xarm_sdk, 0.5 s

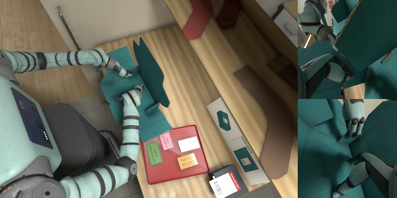R 464 57 12, 3 2 -100, 76 65 4, 81, tips 12 -11 103, 18 89 104, 3 90 105. L 486 173 65, 67 5 -74, -15 99 -7, 0, tips 12 -34 104, 18 -42 105, 5 -43 105. Base. Camera 281 -315 912, 23 33 -92, 85 -53 2
right.set_servo_cartesian([463.8, 56.6, 12.3, 178.0, 0.5, 130.4])
right.set_gripper_position(850)
right.move_thumb(12.4, -10.7, 103.2)
right.move_index(17.5, 89.0, 104.3)
right.move_middle(3.4, 89.6, 104.9)
left.set_servo_cartesian([486.3, 173.4, 64.7, -174.3, 42.1, -167.6])
left.set_gripper_position(0)
left.move_thumb(12.1, -33.6, 104.0)
left.move_index(17.9, -42.4, 105.1)
left.move_middle(4.6, -43.2, 104.6)
base.move(0.0, 0.0, 0.0)

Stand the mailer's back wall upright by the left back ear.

right.set_servo_cartesian([457.5, 57.1, 41.7, 179.6, 0.3, 130.4])
right.move_thumb(14.4, -7.6, 104.2)
right.move_index(17.6, 88.9, 104.3)
right.move_middle(3.7, 91.7, 106.3)
left.set_servo_cartesian([482.7, 175.0, 51.5, -174.6, 41.8, -169.5])
left.move_thumb(21.0, -68.7, 81.9)
left.move_index(15.5, -19.4, 90.8)
left.move_middle(4.2, -30.3, 97.9)
base.move(0.0, -0.2, 0.0)
